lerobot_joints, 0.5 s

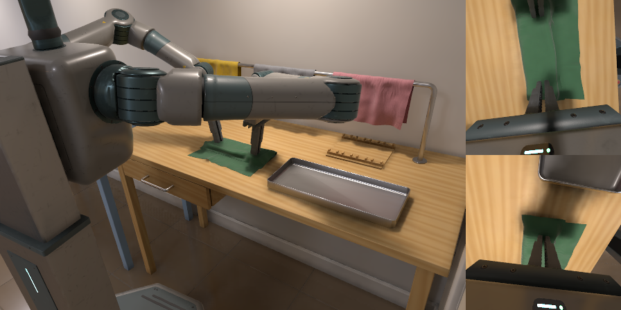R joints 77 55 -89 115 83 -75 -23, 539 -255 837, 2 17 -98, -99 13 0, 7. L joints 101 5 -123 92 -74 48 -20, 574 -78 836, -2 -17 -98, -99 14 0, 8. Torso joints 682. Base. Camera -428 -752 1419, 75 46 -48, 48 -87 -8
{"right_j1.pos": 76.8, "right_j2.pos": 55.1, "right_j3.pos": -89.3, "right_j4.pos": 114.7, "right_j5.pos": 82.7, "right_j6.pos": -74.8, "right_j7.pos": -23.3, "right_grip.pos": 6, "left_j1.pos": 101.5, "left_j2.pos": 4.8, "left_j3.pos": -123.2, "left_j4.pos": 91.7, "left_j5.pos": -73.8, "left_j6.pos": 48.5, "left_j7.pos": -20.2, "left_grip.pos": 6, "t1.pos": 682.4, "forward.pos": 0.0, "left.pos": 0.0, "turn_left.pos": 0.0}

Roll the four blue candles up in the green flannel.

{"right_j1.pos": 76.2, "right_j2.pos": 56.3, "right_j3.pos": -89.3, "right_j4.pos": 118.3, "right_j5.pos": 81.6, "right_j6.pos": -74.8, "right_j7.pos": -20.9, "right_grip.pos": 7, "left_j1.pos": 102.7, "left_j2.pos": 5.3, "left_j3.pos": -124.2, "left_j4.pos": 96.6, "left_j5.pos": -76.1, "left_j6.pos": 46.7, "left_j7.pos": -15.7, "left_grip.pos": 7, "t1.pos": 682.2, "forward.pos": 0.0, "left.pos": 0.0, "turn_left.pos": 0.0}
